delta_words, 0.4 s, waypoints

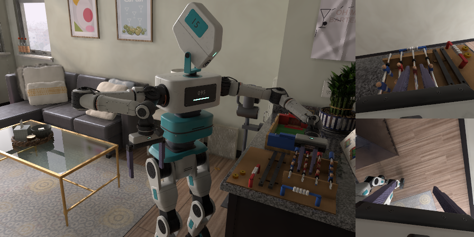R -115 577 981, 0 100 0, -82 0 -57, 128. L 556 586 1019, -40 57 -72, -87 0 49, 34. Base. Camera 655, 1 34 94, 100 -2 0

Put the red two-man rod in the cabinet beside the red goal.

L right 0 close 34 B500500500
